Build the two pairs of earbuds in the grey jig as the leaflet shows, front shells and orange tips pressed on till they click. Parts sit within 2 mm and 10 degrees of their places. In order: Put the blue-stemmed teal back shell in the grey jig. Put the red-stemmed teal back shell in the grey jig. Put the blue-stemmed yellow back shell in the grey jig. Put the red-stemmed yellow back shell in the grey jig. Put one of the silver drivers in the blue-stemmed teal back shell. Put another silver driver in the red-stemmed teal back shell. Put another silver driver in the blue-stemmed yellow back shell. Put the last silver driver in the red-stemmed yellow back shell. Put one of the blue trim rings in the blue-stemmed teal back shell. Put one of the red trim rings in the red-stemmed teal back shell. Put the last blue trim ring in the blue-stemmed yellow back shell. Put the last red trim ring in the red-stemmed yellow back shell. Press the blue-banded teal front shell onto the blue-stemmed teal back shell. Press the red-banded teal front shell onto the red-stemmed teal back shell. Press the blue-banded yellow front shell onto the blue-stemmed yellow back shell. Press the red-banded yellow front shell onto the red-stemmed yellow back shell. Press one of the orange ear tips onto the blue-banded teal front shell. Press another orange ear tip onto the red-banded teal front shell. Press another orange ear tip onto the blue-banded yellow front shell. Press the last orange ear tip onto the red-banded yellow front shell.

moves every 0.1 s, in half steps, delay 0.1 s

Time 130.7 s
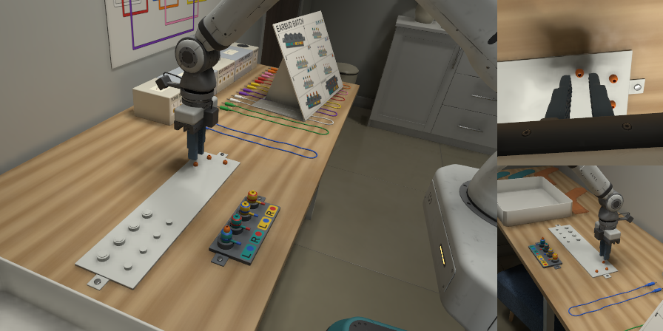C531 R481608430501600500536499593019e544487403

R500510500
R500522500
R500526500
R500524500
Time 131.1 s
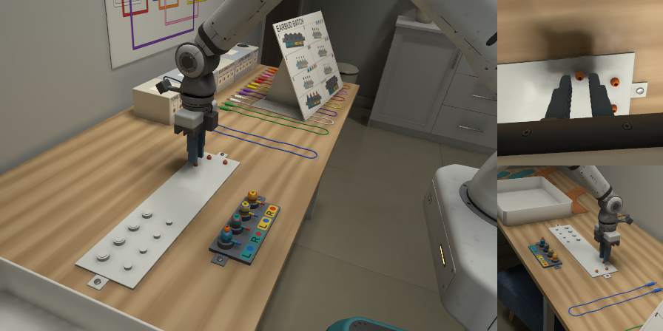C531 R481611430501600501536499593019e543488404

R500516500
R500510500
R500504500
hold
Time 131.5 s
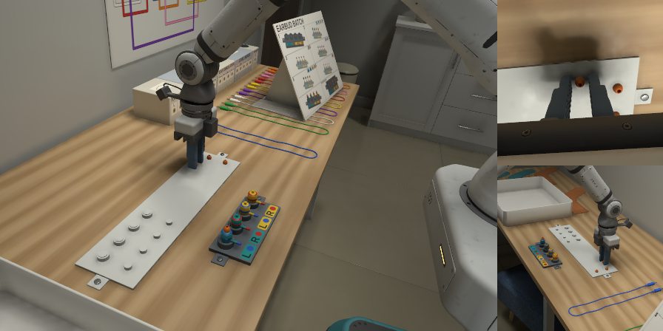C531 R481614430501600501536499593019e542490404

hold
hold
R500500500500500500489
hold
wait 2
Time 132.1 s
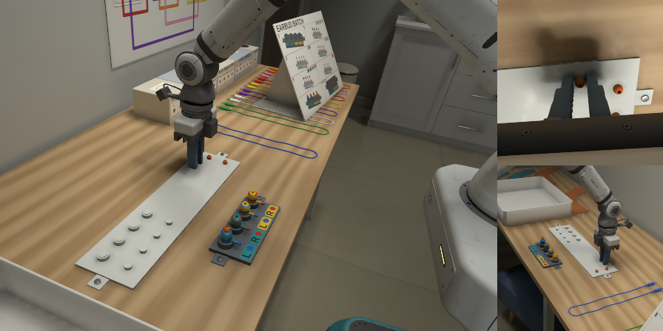C531 R481614430501600501536499593011e541491404

hold
hold
R500492500
R502478501500500500497
R506458491
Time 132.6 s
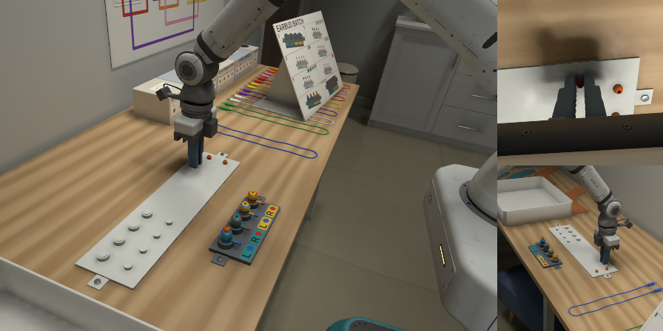C531 R481613430501600501536499593009e542489404

R512440476
R522438454
R532452432
R541472415
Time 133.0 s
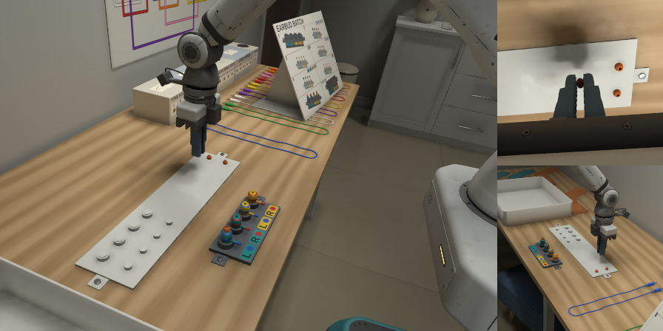C531 R484602424500600501536499593007e548478397

R544488410
R545496408
R545498408
R545498408
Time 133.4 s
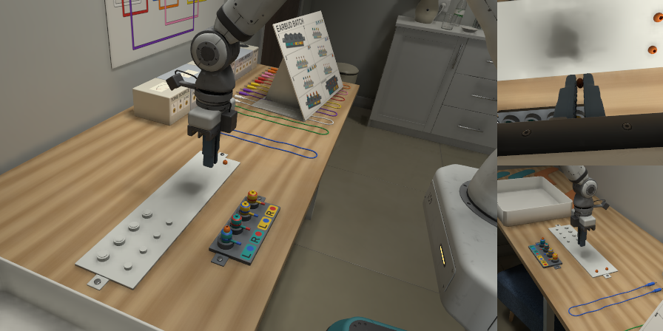C531 R492599407500600501536499593007e552472389

R545500408
R544500412
R540502419
R533506436
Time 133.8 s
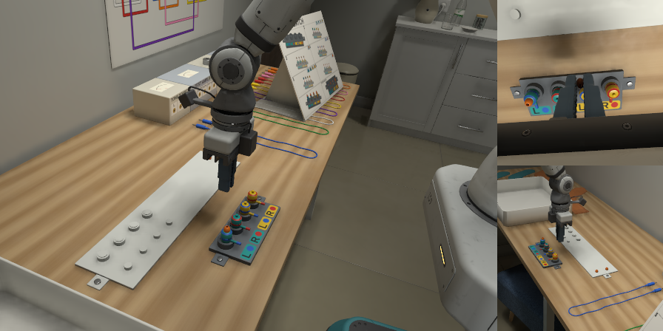C531 R502599385500600501536499593007e557465377

R521510460498500499500
R509510480
R504506493
hold
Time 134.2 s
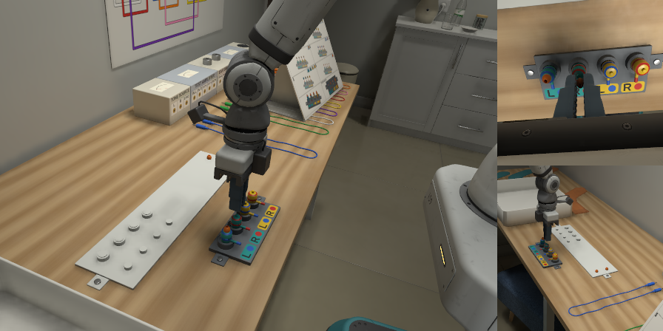C531 R506601377500600501536499593007e557465374

hold
R500500500
R500504500
R500514500500500500507
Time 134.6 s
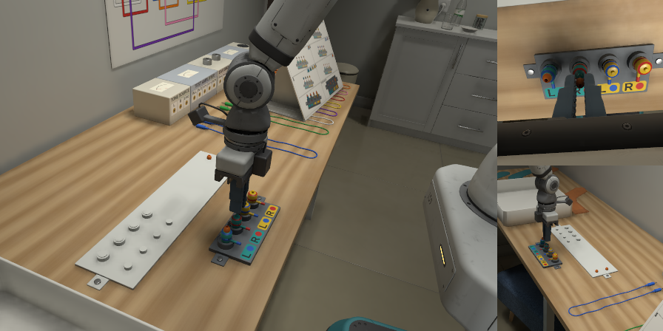C531 R506601377501600500536500593009e557465374

R500518500
R500514500500500500506
R502510501
R502510501
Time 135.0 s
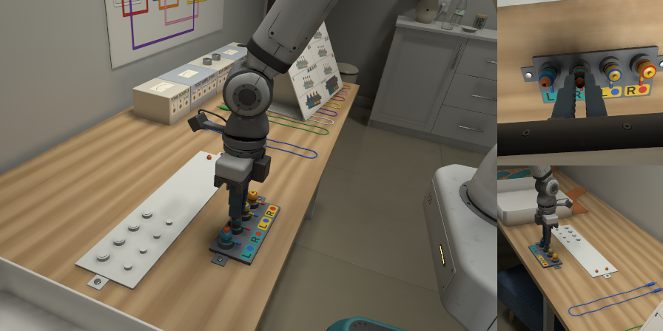C531 R506604377501600500536500593010e555467374

R500510500
R500508500500500500505
hold
R500504500
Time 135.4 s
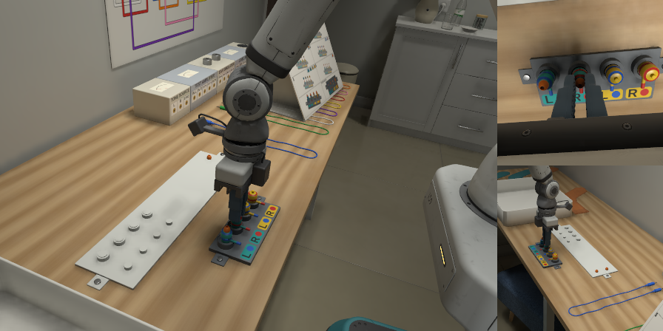C531 R506606377501600500536500593010e554468374

hold
hold
R502500501
R502496501
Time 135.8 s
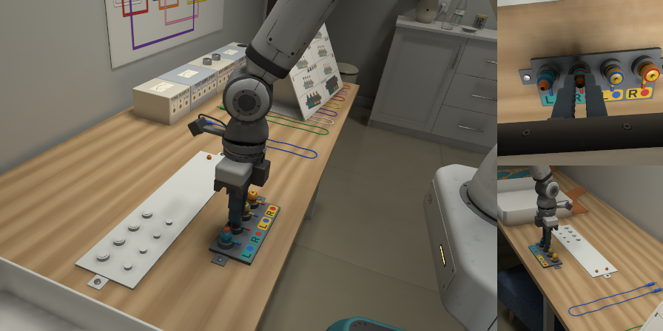C531 R506606377500600500536500593010e553468374

R500496500
hold
hold
hold
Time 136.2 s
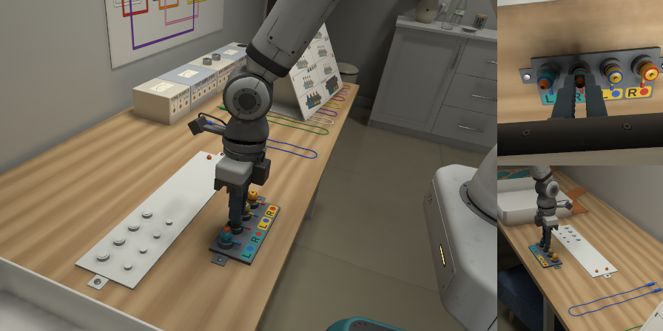C531 R506606377501600500536500593010e554467374

R500500500500498500500
R498502499500496500500
hold
hold
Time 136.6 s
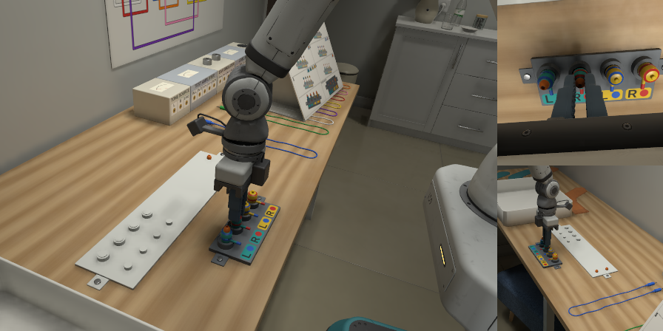C531 R506606377501600500534500594010e554468374

hold
R500500500500500500510
R500500500500500500509
hold
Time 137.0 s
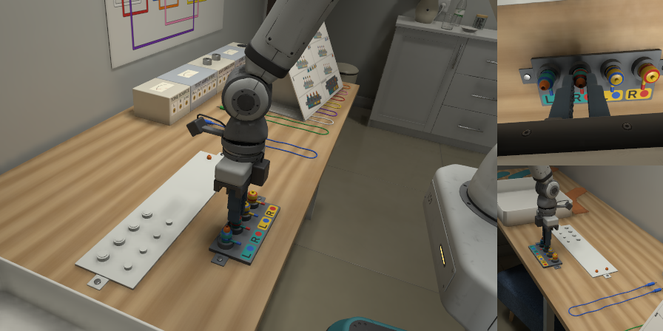C531 R506606377501600500534500594018e554468374

hold
R499490502
R500476506
R496470530
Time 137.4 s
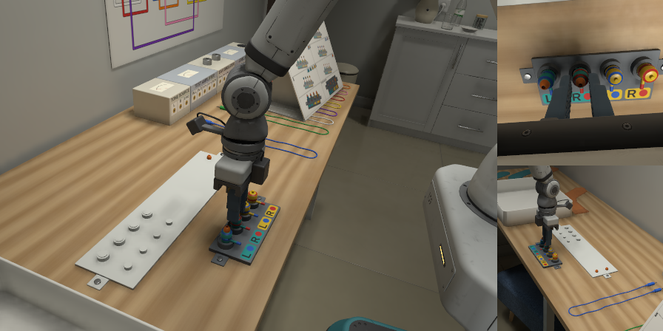C531 R506605377501600500534500594019e554467374

R491478566
R484488595500502500500
R484496608
R483500611
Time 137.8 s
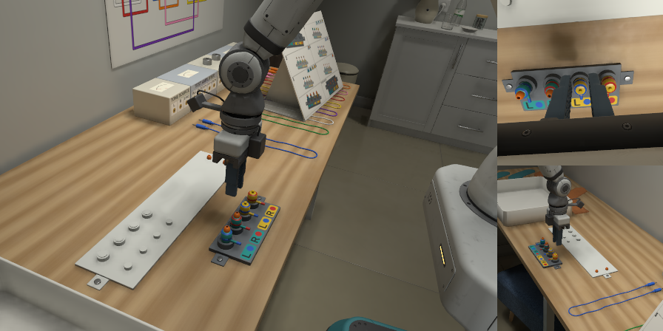C531 R504600392501600500535500594019e556466381

R483502611
R483500611
R483498611502502501500
R484508608
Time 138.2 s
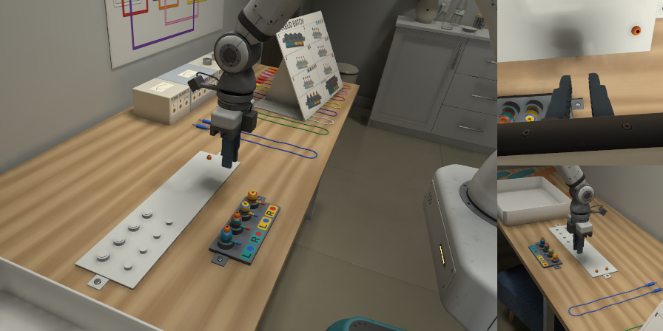C531 R500601416501600500535500594019e555470394

R485522597
R489530574
R494534540
R498526514
